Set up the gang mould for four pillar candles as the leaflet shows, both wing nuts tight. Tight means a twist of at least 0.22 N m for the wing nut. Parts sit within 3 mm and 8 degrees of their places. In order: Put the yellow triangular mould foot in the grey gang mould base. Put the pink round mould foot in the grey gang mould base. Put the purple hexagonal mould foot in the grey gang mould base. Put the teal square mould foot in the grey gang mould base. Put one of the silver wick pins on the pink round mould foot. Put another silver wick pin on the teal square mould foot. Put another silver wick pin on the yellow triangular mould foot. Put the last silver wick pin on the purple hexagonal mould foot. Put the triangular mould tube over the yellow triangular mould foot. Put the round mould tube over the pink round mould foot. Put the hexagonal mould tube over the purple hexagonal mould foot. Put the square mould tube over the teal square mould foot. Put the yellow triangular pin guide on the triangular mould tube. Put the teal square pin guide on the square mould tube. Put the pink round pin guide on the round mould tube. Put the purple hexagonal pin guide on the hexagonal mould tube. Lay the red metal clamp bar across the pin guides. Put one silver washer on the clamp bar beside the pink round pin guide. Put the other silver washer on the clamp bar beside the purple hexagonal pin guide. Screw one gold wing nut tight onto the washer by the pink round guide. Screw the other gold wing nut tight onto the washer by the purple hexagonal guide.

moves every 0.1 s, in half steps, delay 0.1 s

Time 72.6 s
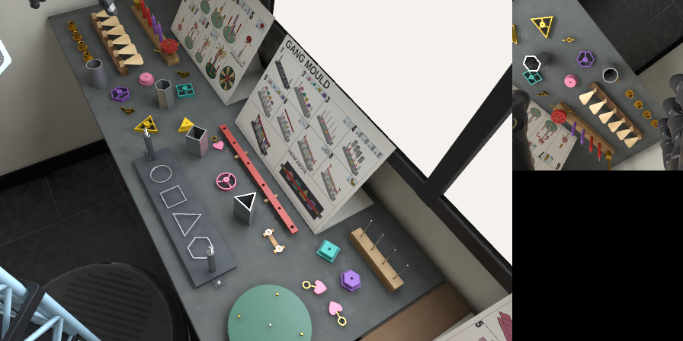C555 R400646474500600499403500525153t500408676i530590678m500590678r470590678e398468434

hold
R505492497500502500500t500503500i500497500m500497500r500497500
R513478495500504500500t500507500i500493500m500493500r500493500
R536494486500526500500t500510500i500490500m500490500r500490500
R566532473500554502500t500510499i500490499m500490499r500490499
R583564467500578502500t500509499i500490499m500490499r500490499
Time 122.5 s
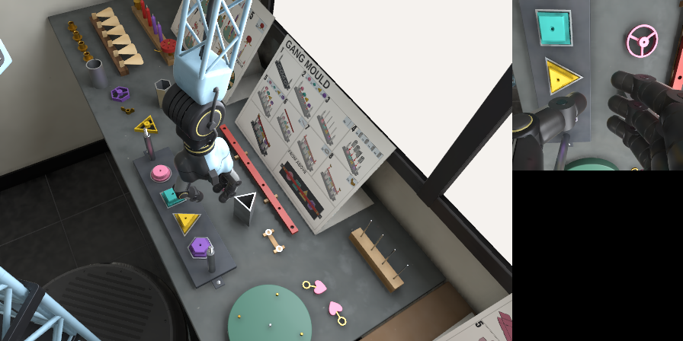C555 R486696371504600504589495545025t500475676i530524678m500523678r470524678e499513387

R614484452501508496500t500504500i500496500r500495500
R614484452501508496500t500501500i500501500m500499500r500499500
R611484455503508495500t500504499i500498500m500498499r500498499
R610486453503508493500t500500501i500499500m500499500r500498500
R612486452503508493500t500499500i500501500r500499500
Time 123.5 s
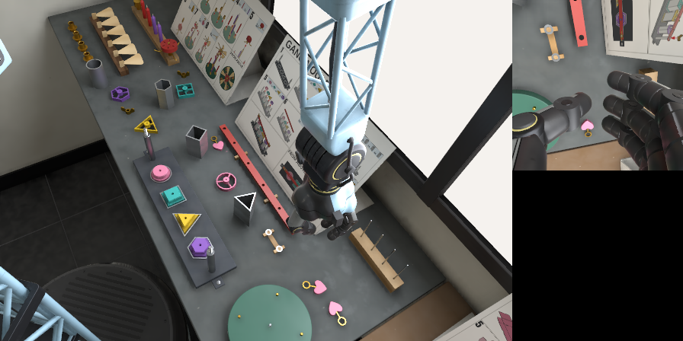C555 R550688345513599505594486531013t500481675i530519678m500517678r470517678e508509330

R611486455501506494500r500501500
R610486453501506496500t500498501
R609488455501506496500
R597494458501504496500e503546448
R581500467501502496500e501544461
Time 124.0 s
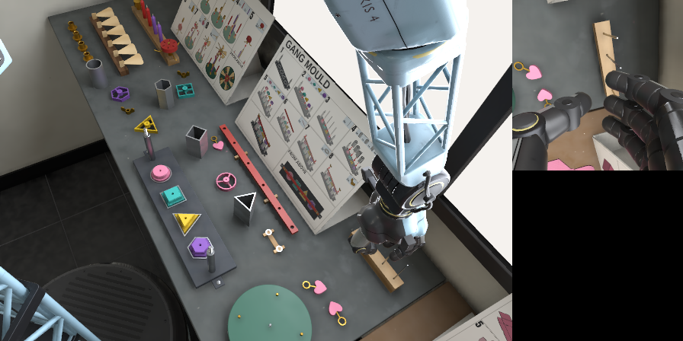C555 R577685334516599505595483526014t500481676i530517678m500517678r470517678e509516316

R554512478e503542477
R530522489e506540490
R513518495500502498500e504522499
Re502508500
hold
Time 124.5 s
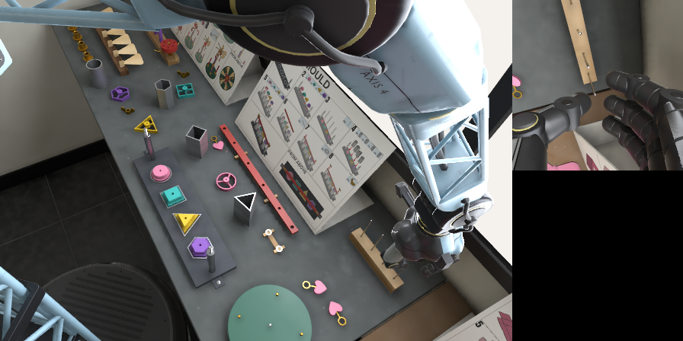C555 R590688328518598505595482525014t500480676i530517678m500517678r470517678e510527310

hold
hold
hold
R500516500500498498500
R500534498
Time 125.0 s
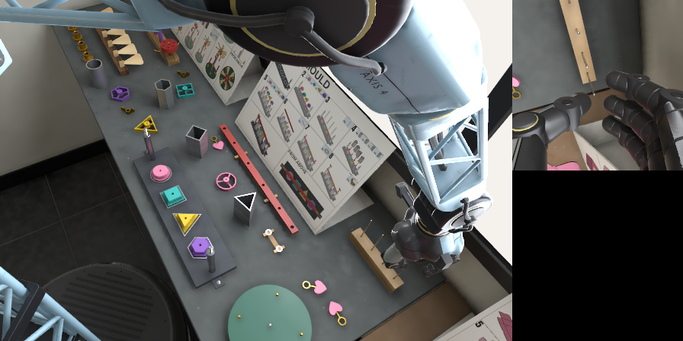C555 R590688328518598505595481524014t500480676i530517678m500517678r470517678e510527310

R500540498
R502530498
R498522500
R498518500
R500510500
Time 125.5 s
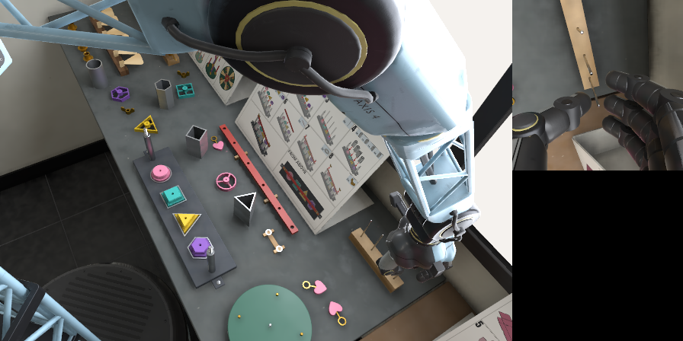C555 R590696328519598505595481525014t500480676i530517678m500517678r470517678e511534310

R500508500
hold
hold
hold
Rt500504500i500498501m500498501r500498501
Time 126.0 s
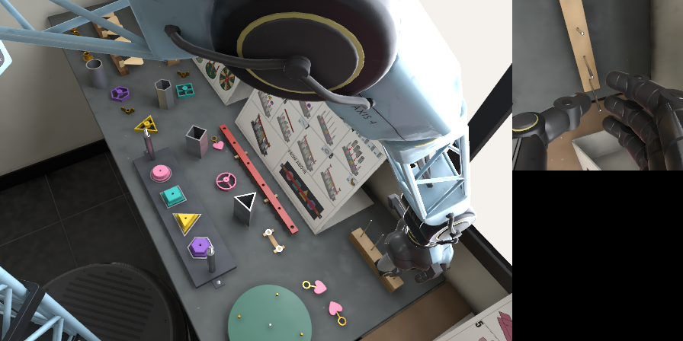C555 R590698328519598505595480525014t500480676i530517678m500517678r470517678e511536310

R500498498t500505500i500496501m500496501r500496501
Rt500505500i500495500m500495500r500495500
Rt500505500i500494500m500494500r500494500
R500500500t500505500i500494500m500494500r500494500
Rt500505500i500494500m500494500r500494500
Rt500502499i500499499m500499499r500499499
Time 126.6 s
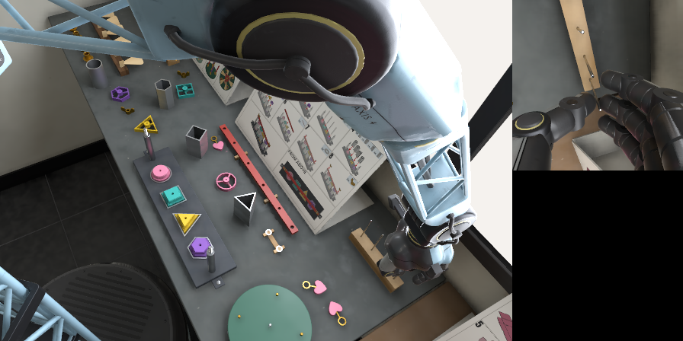C555 R590698328519598505595480525002t500487676i530511679m500511679r470511679e511535310

Rt500504498i500499499m500497498r500499499
Rt500505497i500499499r500499499
R500496500i500499499m500496498
R500490500t500505498i500498499m500495498r500498499
R500486500m500494498
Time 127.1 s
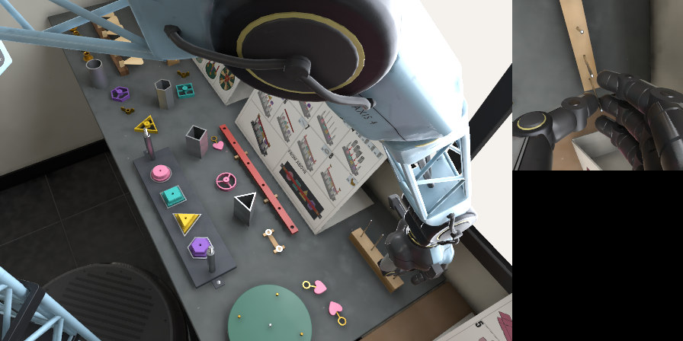C555 R590697328519598505595480525000t500489675i530507677m500512678r470508677e511535310

R498484500t500504499
R500480498
R500484498
R500492500
hold
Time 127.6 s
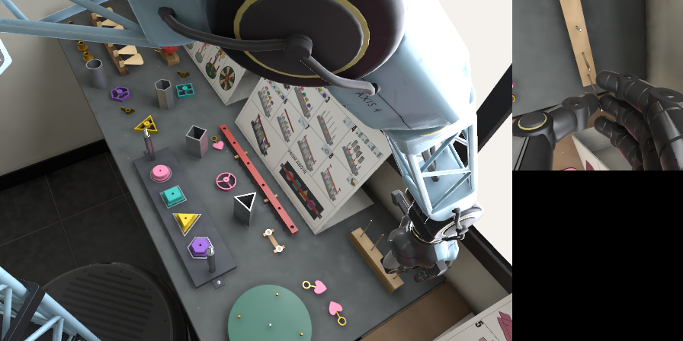C555 R590693328519598505595480525000t500489675i530507677m500511679r470507677e510532310

hold
hold
R498494500
R498488500
R500482500
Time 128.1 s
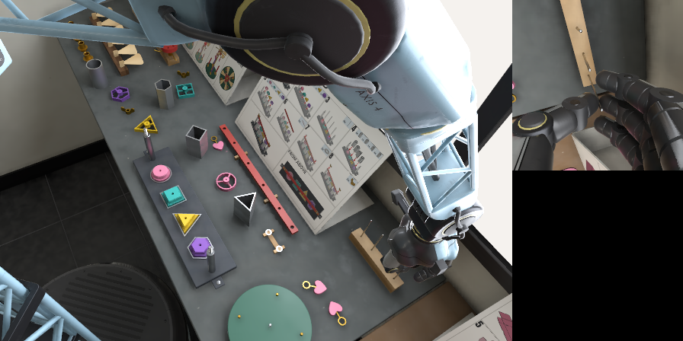C555 R590692328519598505595480525000t500489675i530507677m500511679r470507677e510530310

R500478498
R500476498
R500474500
R492466502
R481456506
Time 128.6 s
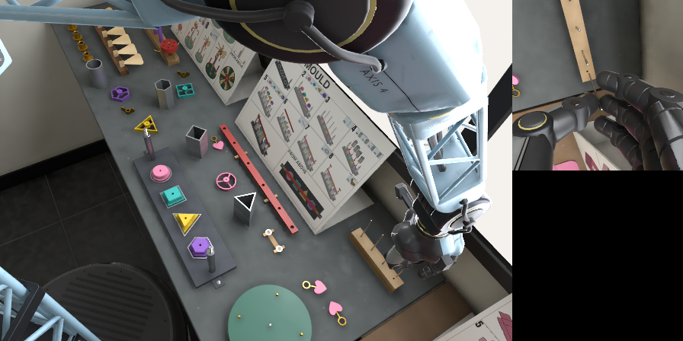C555 R590687328519598505595480525000t500489675i530507677m500511679r470507677e510526310

R446460516
R409472531
R386484538
R380488541
R378494540498500502500
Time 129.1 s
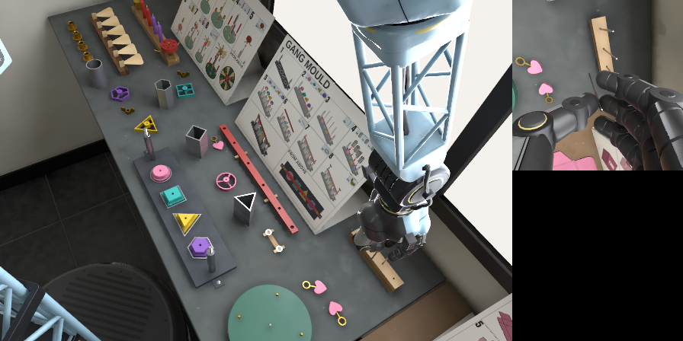C555 R570679334520598505595480525000t500489675i530506677m500511679r470507677e507509317

R378498540
R376500540
R376500540
R378500542
R379502544e484488612
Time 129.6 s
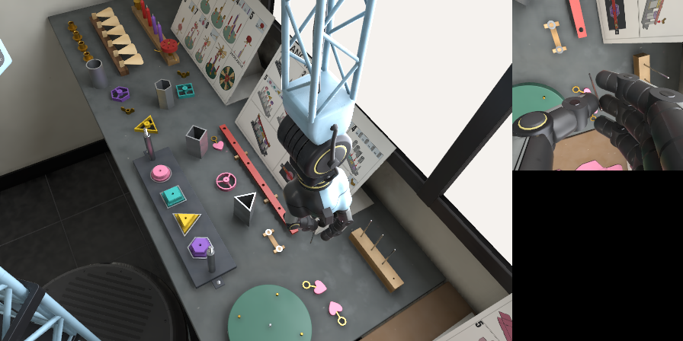C555 R534678346519598505595480525000t500489675i530506677m500511679r470507677e503496345

R381500547498500500500e480494621
R380500551e477500616
R383502555e474506612
R386502558e470510611
R390502566498500502500e465512610
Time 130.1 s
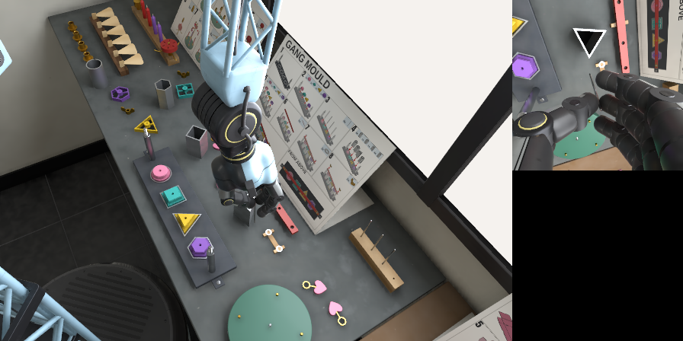C555 R506678358519598504595480525000t500489676i530506677m500511679r470507677e499496369

R391502570e458514612
R391500574498500500500e451514611
R394500577
R397502581498500500500
R397504581
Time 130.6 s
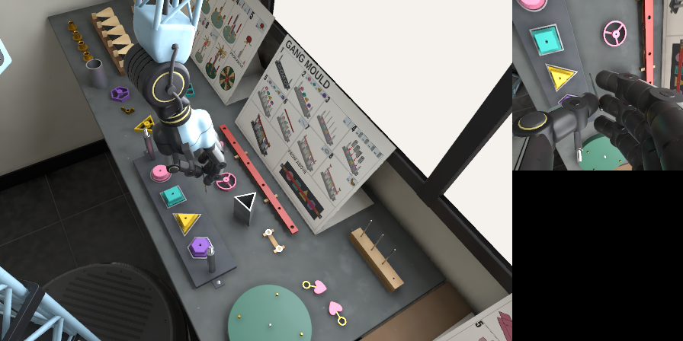C555 R478678377519598503595481525000t500489676i530506677m500511679r470507677e487499399

R400504582
R403506577
R415512568
R431518557
R457526536
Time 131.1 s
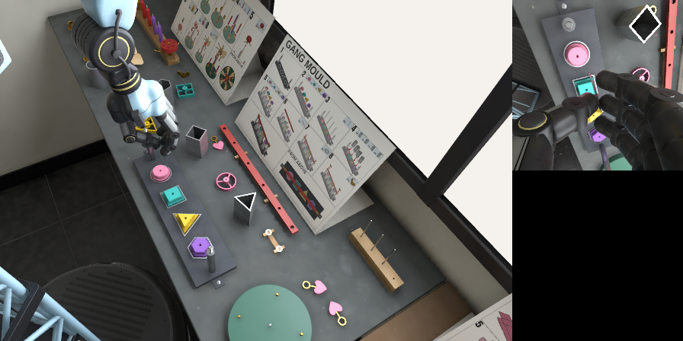C555 R452681397519598502595481525000t500489676i530506677m500511679r470507677e463504428

R479532517
R495524503
hold
hold
hold
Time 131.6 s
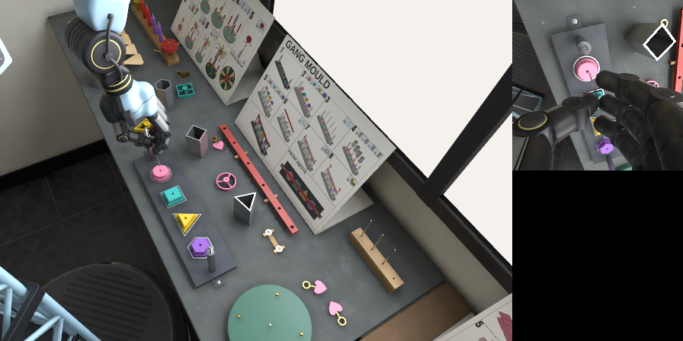C555 R449685400519598502595481525000t500489676i530506677m500511679r470507677e462510432

R500506500498500502500t500503499m500493497
R502514498499500504500
R502514498499500504500
R502510500
R500508500
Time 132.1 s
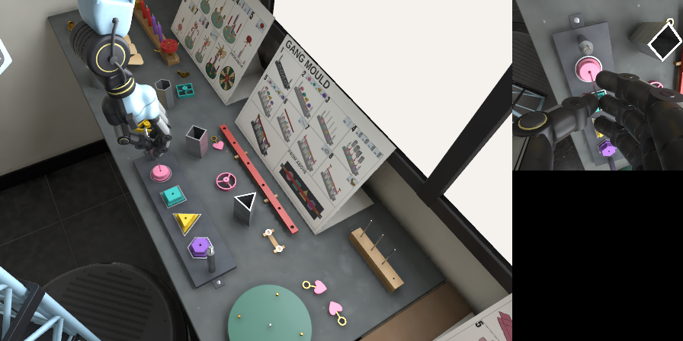C555 R449688399517599501595484526000t500489676i530506677m500511678r470507677e464511431

R498508500
R500510500
R500512498
R500514498
R500514500
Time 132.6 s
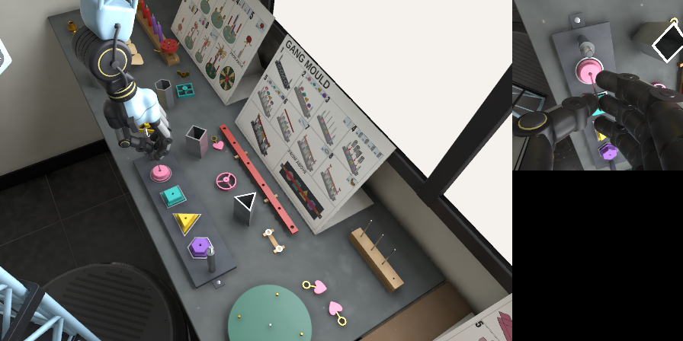C555 R449690399517599501595484526000t500489676i530506677m500511678r470507677e464514431

R500514502
R500512500
hold
R500502500
R500500500
